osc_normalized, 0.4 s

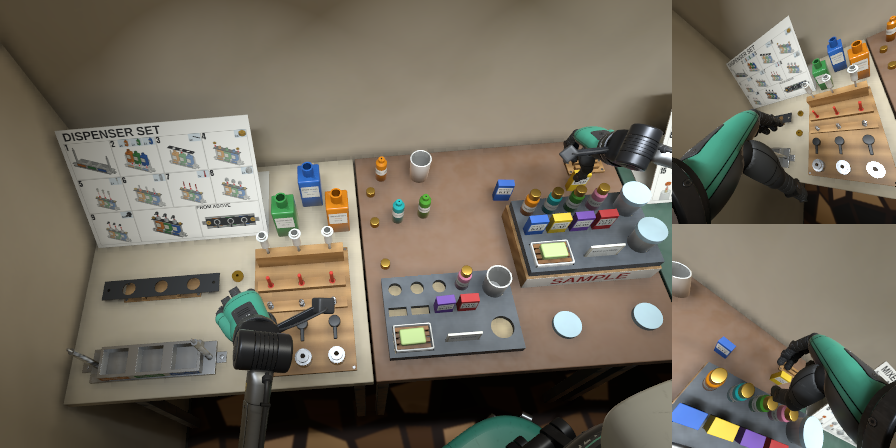R 502 -424 183, -2 -4 -100, 87 -50 0, 33, tips 15 23 124, 23 71 125, 7 71 125, -10 40 66, -21 39 60. L 538 295 241, 1 1 -100, -100 0 -1, 96, tips 15 12 123, 21 -106 124, 4 -106 125, -13 -107 122, -28 -104 102. Base. Camera 216 294 1056, 45 -23 -87, -53 -84 -6

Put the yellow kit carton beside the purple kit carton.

[0.072, -0.463, -0.281, 0.050, -0.018, 0.006, 0.33, 0.000, 0.000, 0.000, 0.000, 0.000, 0.000, 0.000, 0.000, 0.000, 0.000, 0.000, 0.000, 0.000, 0.000, 0.000, 0.000, 0.000, 0.000, 0.000, 0.000, 0.000, -1.00, 0.000, 0.000, 0.000, 0.000, 0.000, 0.000, 0.000, 0.000, 0.000, 0.000, 0.000, 0.000, 0.000, 0.000, 0.000, 0.000, 0.000, 0.000]
